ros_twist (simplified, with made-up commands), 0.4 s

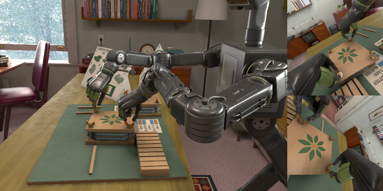R 629 -82 119, 23 -11 -97, 44 90 0, 10, tips 15 29 125, 15 64 125, 7 43 74, -10 40 66, -21 39 60. L 482 70 119, -1 -24 -97, -100 4 0, 8, tips 16 -30 124, 15 -64 125, 6 -43 74, -10 -40 66, -22 -39 59. Base. Camera 447 991 508, -2 -95 -31, -100 1 2

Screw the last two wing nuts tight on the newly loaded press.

right_twist: {linear: {x: 0.000, y: -0.005, z: -0.002}, angular: {x: -0.02, y: -0.26, z: 1.71}}
right_gripper: {position: 0.010}
right_thumb: {thumb_x: 0.000, thumb_y: 0.000, thumb_z: 0.000}
right_index: {index_x: 0.000, index_y: 0.000, index_z: 0.000}
right_middle: {middle_x: 0.000, middle_y: 0.000, middle_z: 0.000}
right_ring: {ring_x: 0.000, ring_y: 0.000, ring_z: 0.000}
right_little: {little_x: 0.000, little_y: 0.000, little_z: 0.000}
left_twist: {linear: {x: 0.000, y: 0.000, z: 0.001}, angular: {x: -0.31, y: -0.08, z: 1.37}}
left_gripper: {position: 0.008}
left_thumb: {thumb_x: 0.000, thumb_y: 0.000, thumb_z: 0.000}
left_index: {index_x: 0.000, index_y: 0.000, index_z: 0.000}
left_middle: {middle_x: 0.000, middle_y: 0.000, middle_z: 0.000}
left_ring: {ring_x: 0.000, ring_y: 0.000, ring_z: 0.000}
left_little: {little_x: 0.000, little_y: 0.000, little_z: 0.000}
cmd_vel: {linear: {x: 0.000, y: 0.000}, angular: {z: 0.000}}
